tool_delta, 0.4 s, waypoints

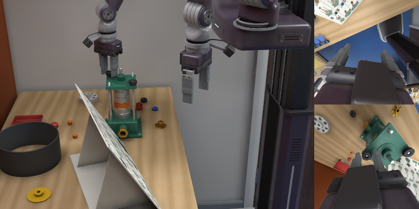R -180 635 1589, 0 100 0, 82 0 -57, 37. L 106 541 1196, 0 100 0, 50 0 87, 94. Base. Camera 855, 0 44 90, 100 1 0

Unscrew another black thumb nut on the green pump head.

R500499500500499487463 L500500500500500500500 B500500500
